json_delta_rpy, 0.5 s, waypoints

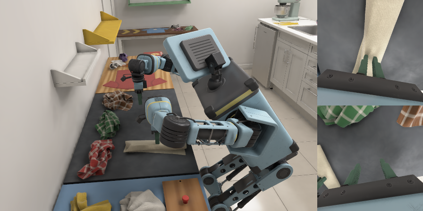R 521 -227 944, -2 -2 -100, 0 -100 2, 56. L 442 51 850, 0 -1 -100, -9 -100 1, 14. Base. Camera 476 1108 1600, -4 -88 -46, -100 7 -4

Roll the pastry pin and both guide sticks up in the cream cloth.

{"right": {"position": {"x": 0.1, "y": 0.0, "z": 0.0}, "rotation": {"roll": -0.2, "pitch": 0.1, "yaw": 0.0}}, "left": {"position": {"x": 0.4, "y": 6.9, "z": -2.2}}, "base": {"forward": 0.0, "left": -0.1, "turn_left": 0.0}}
